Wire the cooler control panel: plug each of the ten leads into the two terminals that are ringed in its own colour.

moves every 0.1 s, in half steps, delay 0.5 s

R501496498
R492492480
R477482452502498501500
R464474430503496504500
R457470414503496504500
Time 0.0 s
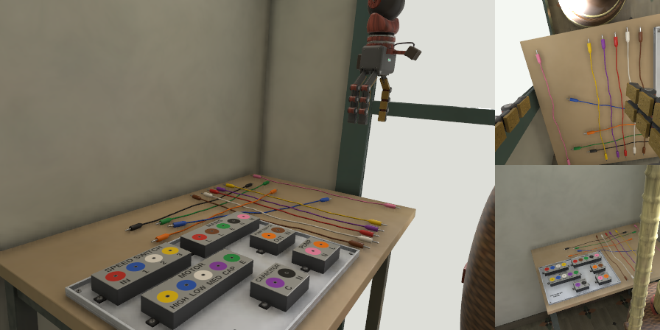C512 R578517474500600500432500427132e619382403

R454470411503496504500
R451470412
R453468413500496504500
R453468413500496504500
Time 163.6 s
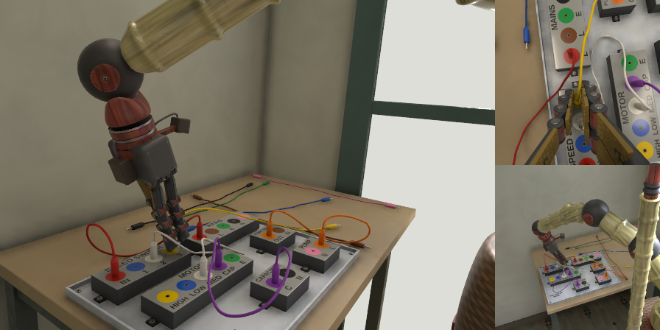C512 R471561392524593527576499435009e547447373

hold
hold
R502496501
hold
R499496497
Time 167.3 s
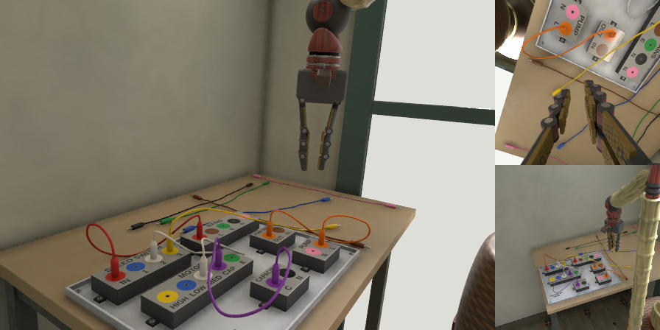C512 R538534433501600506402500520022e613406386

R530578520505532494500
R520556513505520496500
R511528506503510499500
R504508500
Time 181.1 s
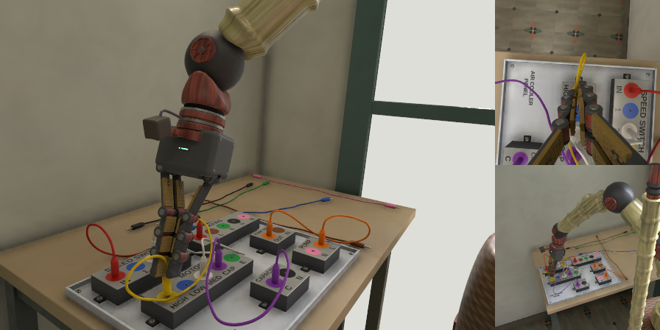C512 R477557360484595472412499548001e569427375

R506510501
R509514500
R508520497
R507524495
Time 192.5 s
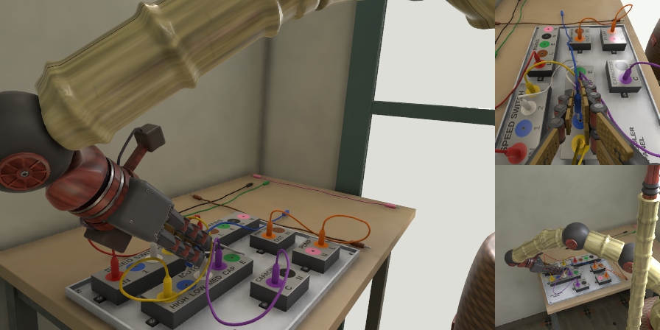C512 R483557369543562566584500445009e543461347

hold
hold
hold
hold
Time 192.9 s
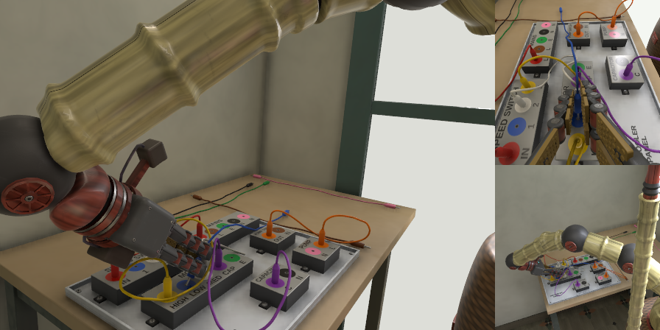C512 R484560369543561566584500445009e542463346

R500502496496500503500
R497502494493500505500
R496500491486500509500
R495498488479498514500
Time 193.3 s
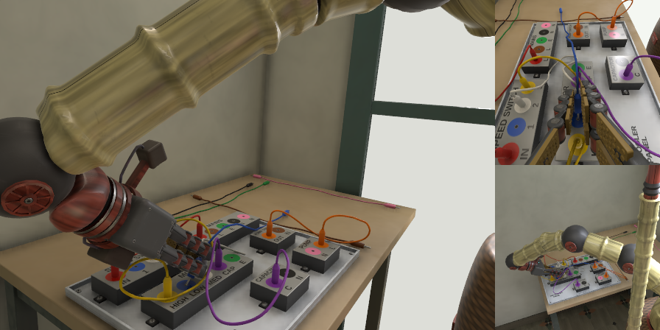C512 R484560369543561566584500445009e541464346

R493498487475498518500
R493498487472500519500
R495498488472500519500
R497500492472500519500
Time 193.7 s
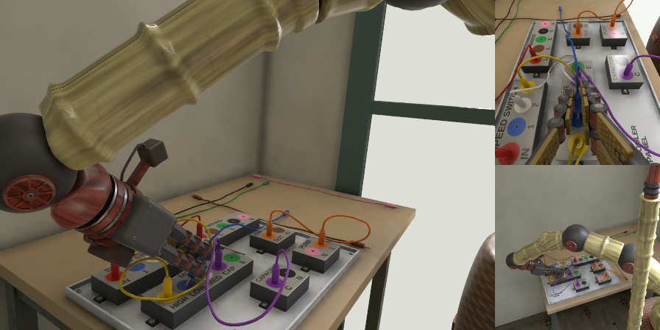C512 R483560369543563565584500445009e542463346

R498500495473500517500
R500500496474500516500
R502498496483502511500
hold
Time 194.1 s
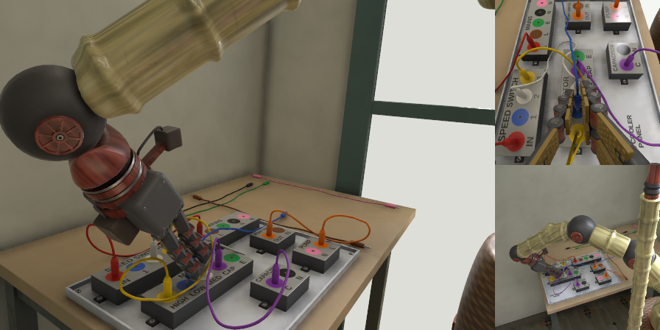C512 R482559367534578553584500446010e546454350

R500496496
hold
hold
hold
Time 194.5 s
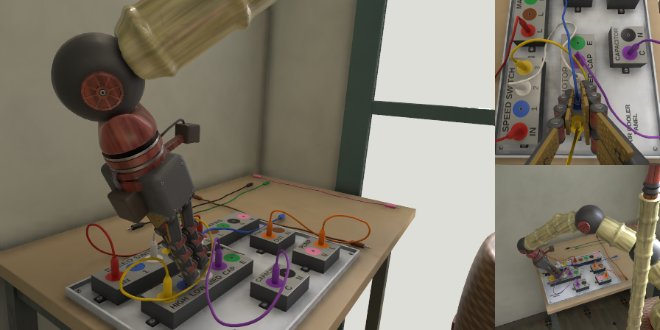C512 R482560366525589538584500446010e553444356

hold
R502498501495500502500
R503500504493500501500
R503506504
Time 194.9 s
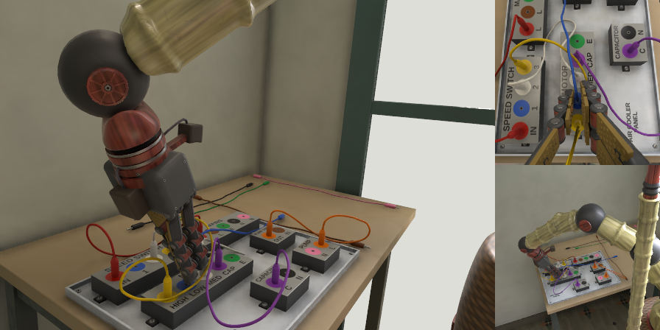C512 R482560366524590537584500445009e554443356

R503512504498500499500
R504514502
R505516503
hold
hold
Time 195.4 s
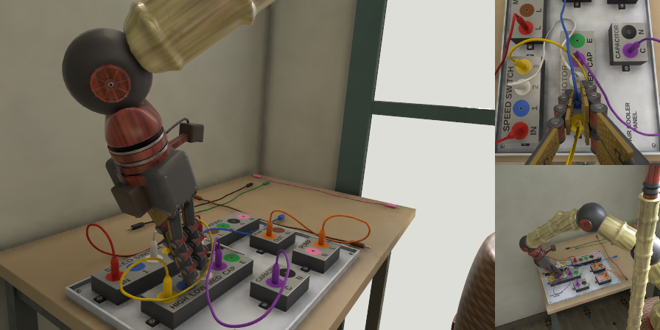C512 R482560366524591534584499445009e554442358

R505512503
R507514504
hold
hold
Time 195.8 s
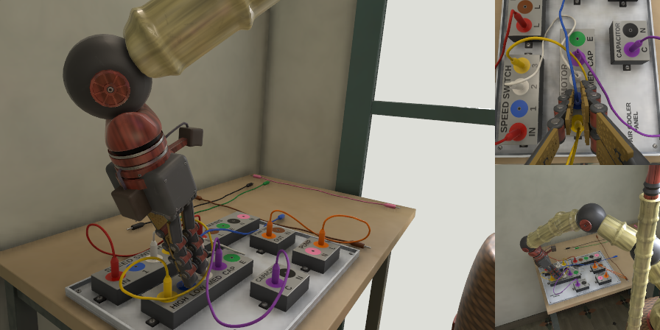C512 R482562366524591534584498445009e553443358

R504506502
R500498500
R500496500
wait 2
R500494500499498502512
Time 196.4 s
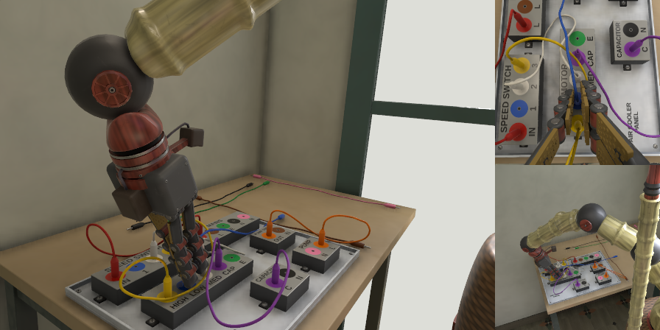C512 R482562366524591534584498445009e553443358

hold
hold
hold
R503496499
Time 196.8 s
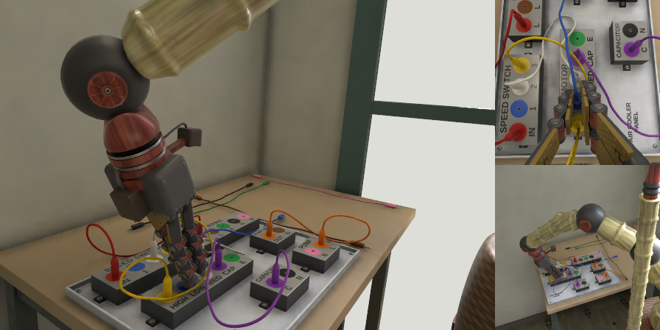C512 R482562366525591534584497445009e553443358

R504496500
R502494496
R497494489
R495494488
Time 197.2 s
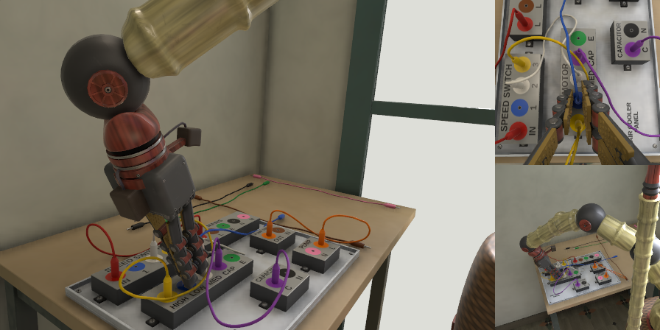C512 R481562366525591534584497446016e553443358

hold
hold
hold
hold
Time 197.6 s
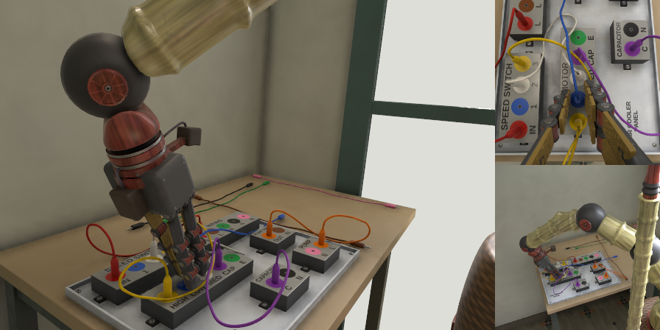C512 R481561366524591534584498446022e553443358

R508458506
R512420515496506503500
R517394524483522516500
R523396534468540526500
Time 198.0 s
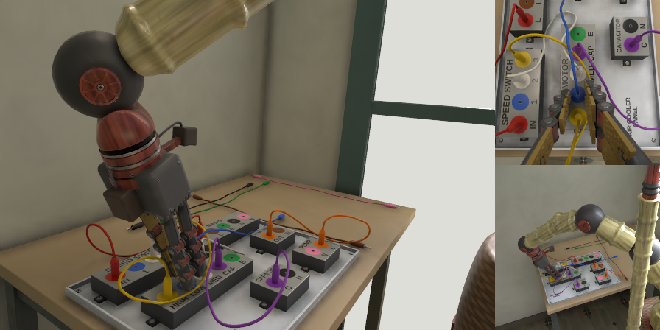C512 R480561365524591534584498446022e553444357

R531416550468558531500
R538444562476570528500
R540468570485576519500
R542478576493580514500
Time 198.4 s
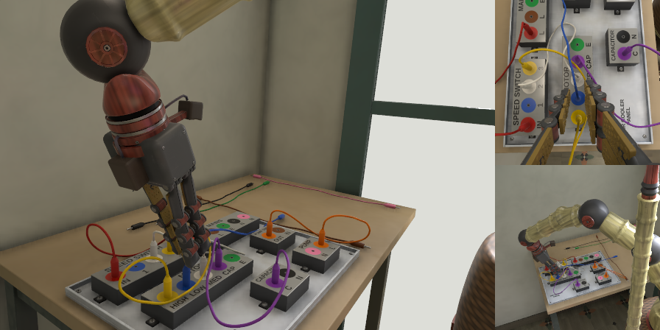C512 R481551367523592530582498443022e556438359

R544490579497582510500
R545492582501582507500
R547496583503580504500
R545496582503580504500
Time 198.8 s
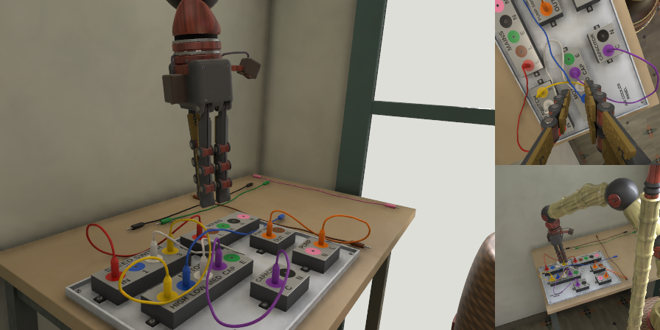C512 R488535378509600503549499413022e575421372

R543496581504582505500
R543496583505582503500
R543498583505582503500
R542498585506582501500
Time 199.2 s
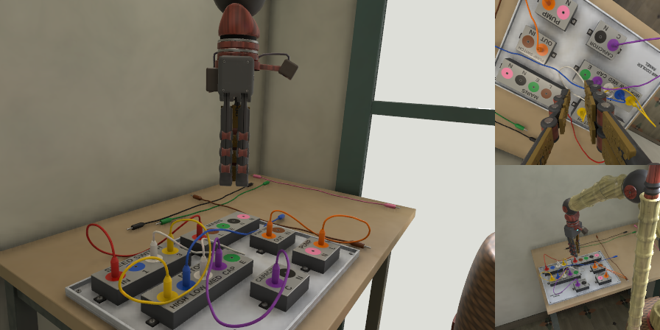C512 R497533396501600498489498401022e587415380

R540498584508580502500
R537502585508580502500
R537512585507582499500
R536526586507582499500
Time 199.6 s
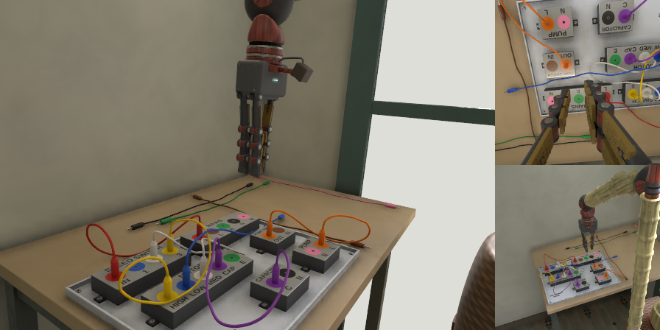C512 R506533415498600500433498426022e594412385

R535552584510578498500
R534572578511574497500
R528588564509560496500
R521594547508544497500
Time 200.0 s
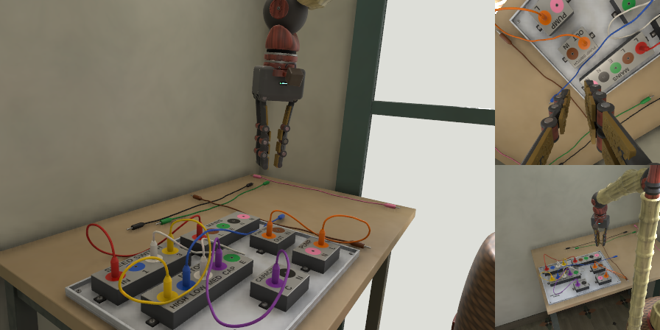C512 R515534433498600506402499479022e598412390

R514580530508528497500
R509556518505518498500
R505528507
R504508502502502501500
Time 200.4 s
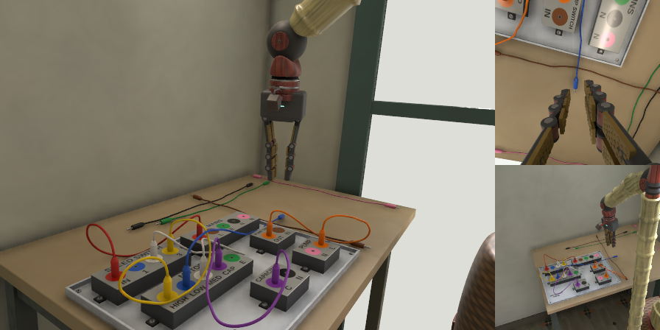C512 R522547451504599510407500536022e593416398

hold
hold
R500504491494492503500
R498514483486486509500
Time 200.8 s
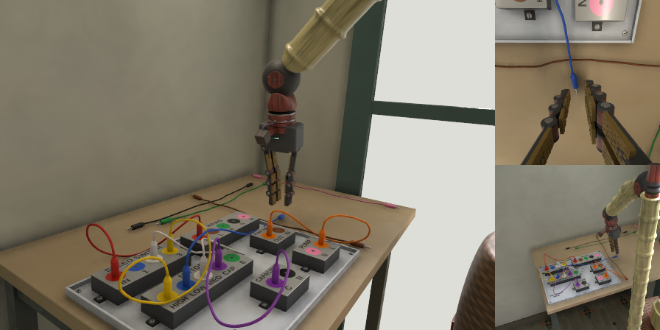C512 R524563457509599512416501554022e585425406

R499518479484484510500
R498518481484484510500
R498522486487490507500
R502524492494494503500
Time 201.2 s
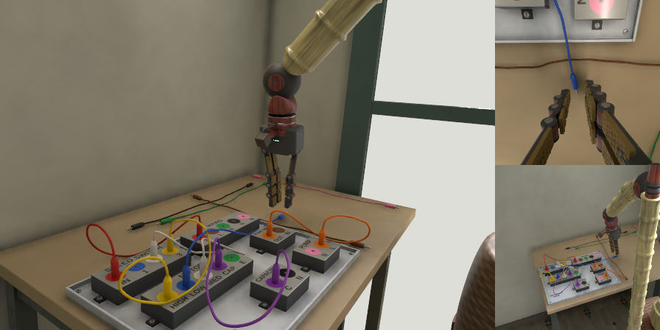C512 R524564457508599512416500554022e585425406

R504516497
hold
hold
R503500499500500500478
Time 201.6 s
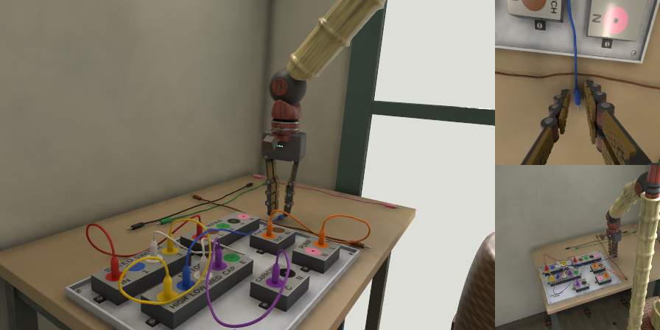C512 R523568453501600502410500544022e585426408

hold
hold
hold
hold
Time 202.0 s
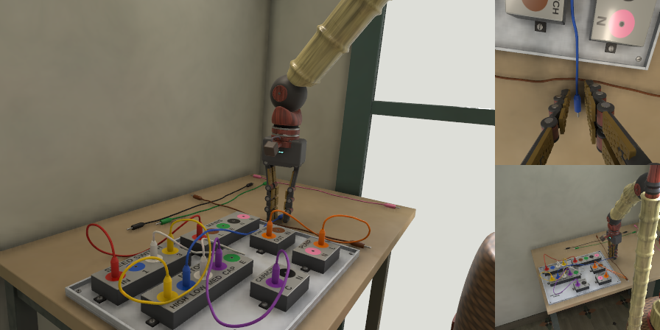C512 R523571452500600500409500542022e584428410

hold
hold
hold
hold
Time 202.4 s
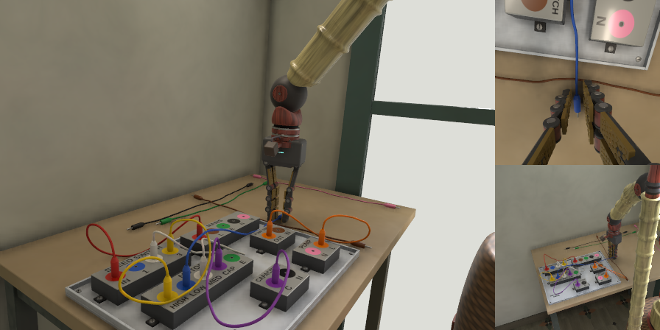C512 R523572452500600500409500542014e584428410

hold
hold
hold
R498460495497502501500
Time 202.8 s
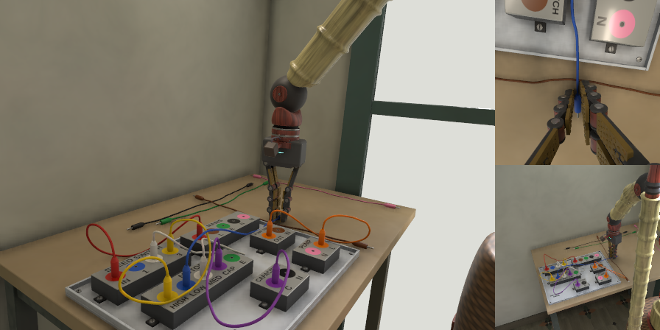C512 R523572452500600500409500542009e584428410

R494420490495502502500
R489390487494502503500
R485386481491502504500
R472388467486502506500
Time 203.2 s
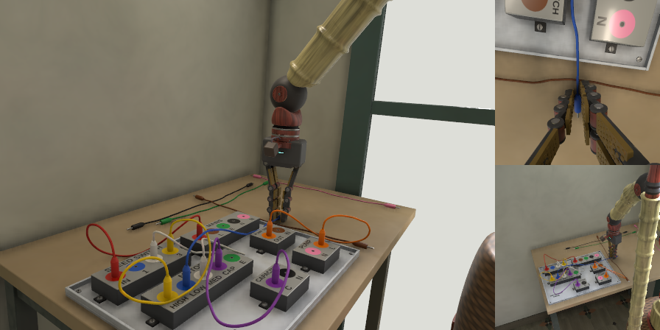C512 R523572452500600500409500542009e584428410

R458400451483504507500
R444426435479504510500
R431450419478506511500
R426472412476506512500
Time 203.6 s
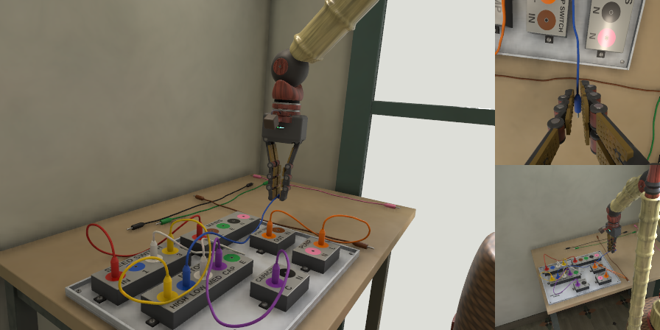C512 R521555450498600497410500544009e589422406

R424486408475506514500
R423496406475506514500
R424496407477506515500
R424496407476506517500
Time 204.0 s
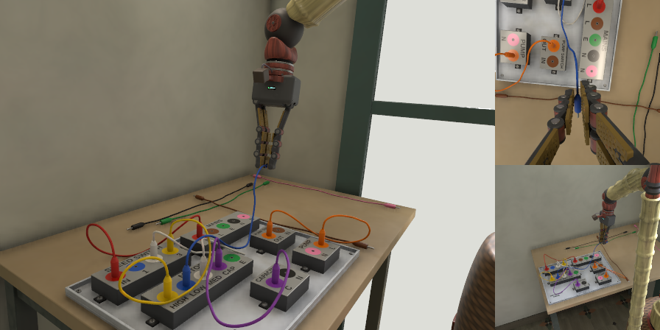C512 R511536438492598484411500546009e594416400

R424496407476508517500
R424496407476508517500
R424496407476506517500
R424500408476506517500
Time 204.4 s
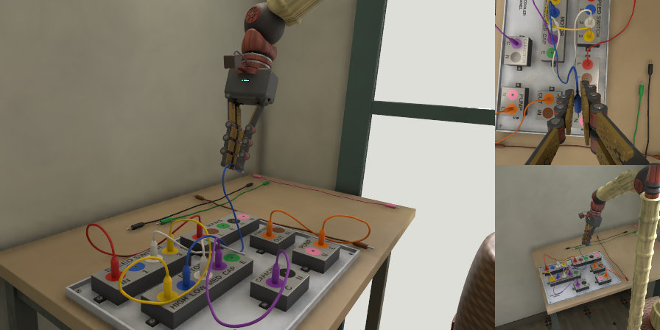C512 R494534418483593468413501550009e589418398

R426506412477508515500
R434520418477508518500
R443538428477508518500
R460558450481506515500
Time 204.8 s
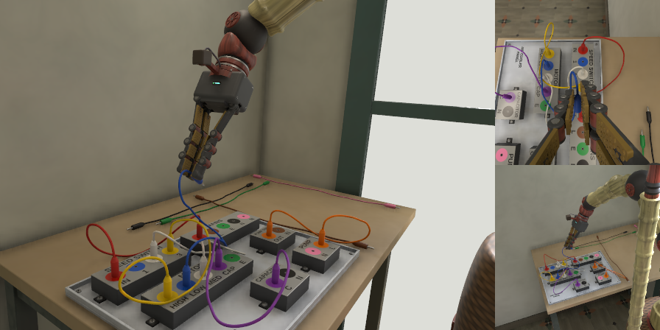C512 R477534398471584454416501554009e582421396

R480572474485506512500
R494566490488504510500
R503550499492504507500
R504528502
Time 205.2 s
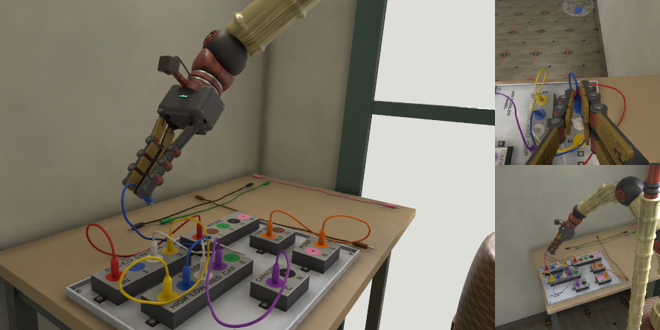C512 R461538379460572443418500557009e573427393

hold
hold
hold
R505512507
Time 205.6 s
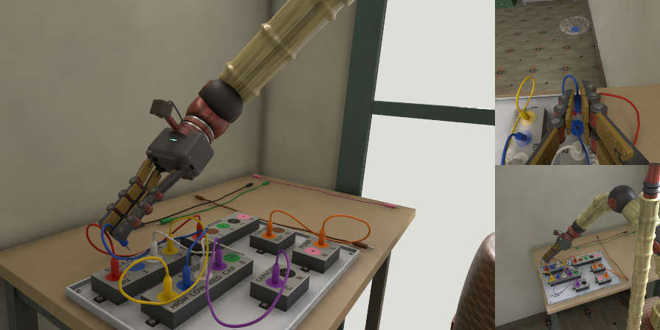C512 R456552374454562437420501560009e565438394

R508524511
R519520503
R531506489
R539498482
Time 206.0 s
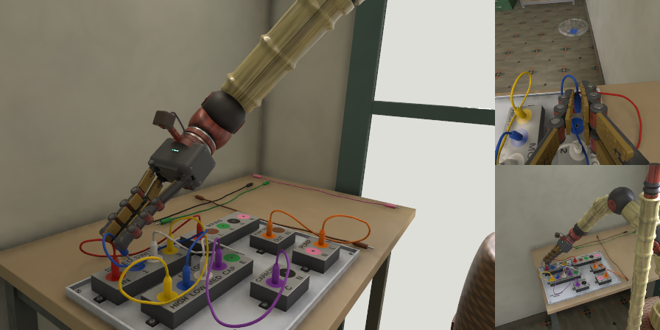C512 R457554374452561437420500560009e564440395

R537498481
R504492493
R473486504500498500500
R469478508
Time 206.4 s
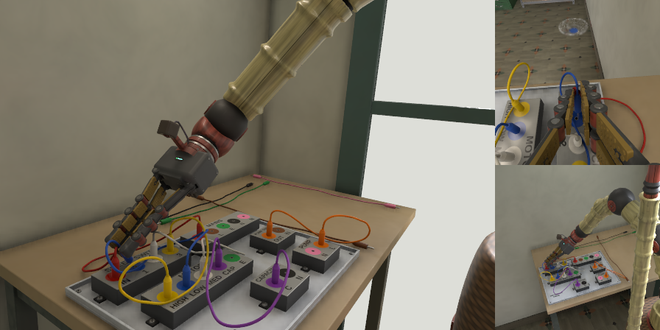C512 R459558375452561437420500561009e563442396

R482474504
R494478499
R503488499
hold
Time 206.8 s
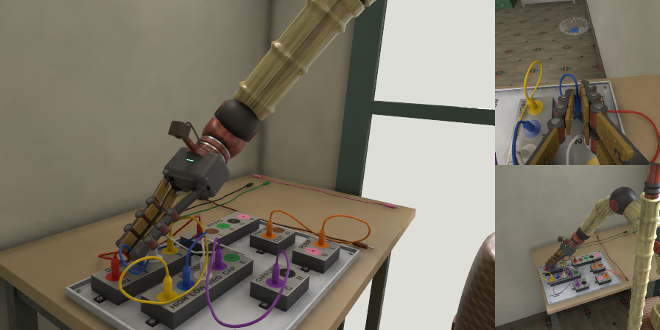C512 R462557373452562437420500560009e566440394

hold
hold
hold
hold
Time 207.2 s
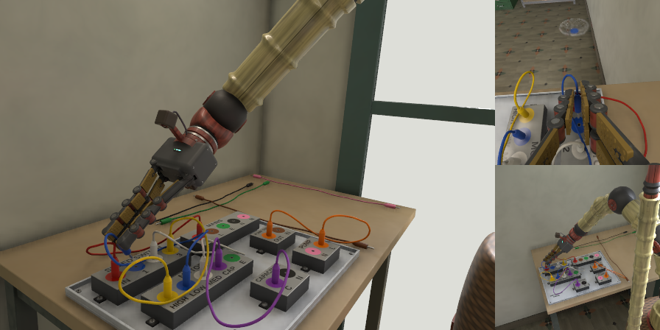C512 R458554374453562437420500560009e564440395

R505508503
R506520505
R506524505
R505518503
hold
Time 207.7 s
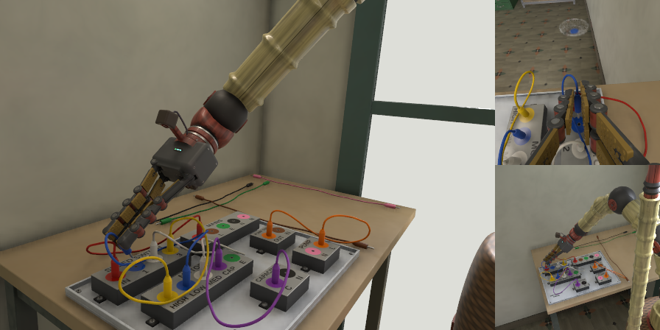C512 R458554374453561437420500560009e564440395

hold
hold
R504498500504500497500
R507498504505500496500
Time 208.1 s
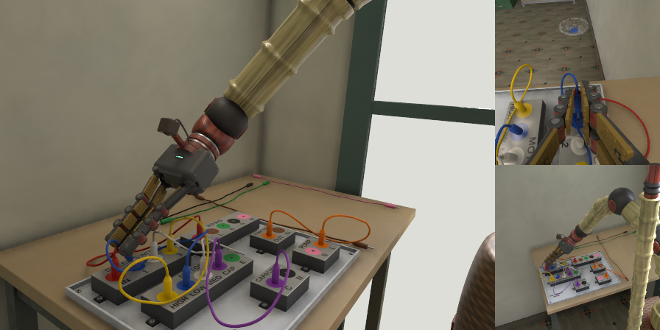C512 R458558375453561437420500560009e563442396

R509498505512500490500
R510496507519500485500
R511496508524500481500
R511498508526500480500
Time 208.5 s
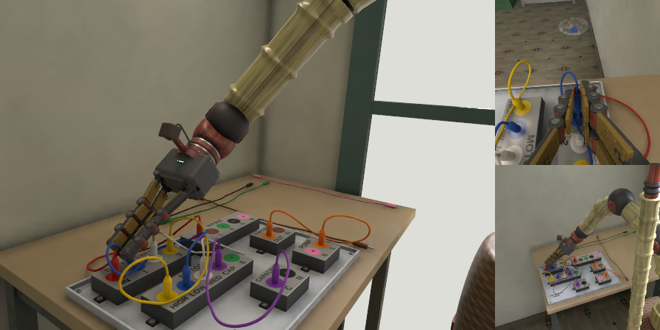C512 R458559375452561437420500560009e563442396

R511498506526500480500
R509500505527500478500
R509500505527500478500
R507500504525500482500
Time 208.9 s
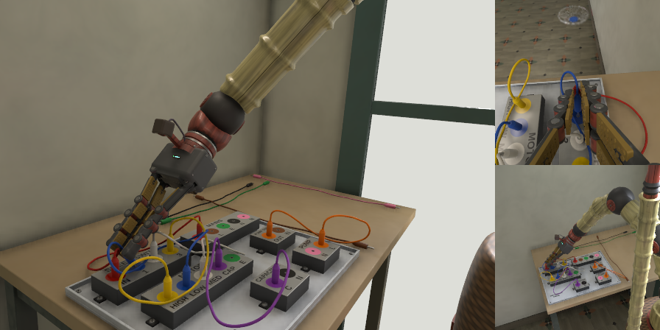C512 R458559375457569442420500560010e563439394

R507500504517500489500
hold
hold
R502498501501502498500
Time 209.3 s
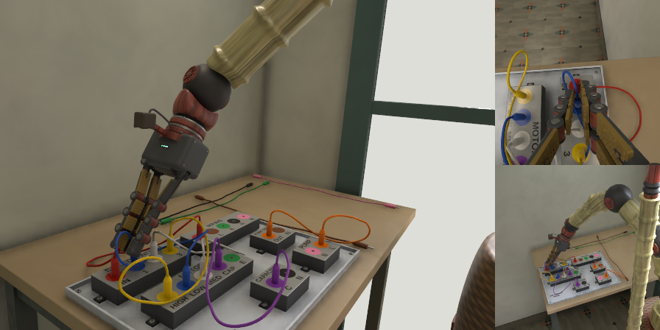C512 R459558376468585457420500560010e563435388

R499500497504502497500
R500504496
R502510496
R502514496
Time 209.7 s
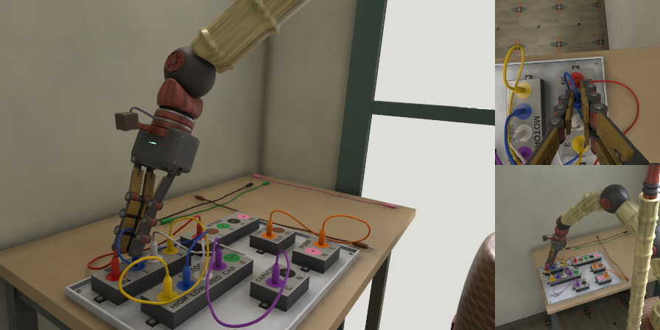C512 R460559377476591468420500560009e562434385

R502516496
hold
hold
R503504499
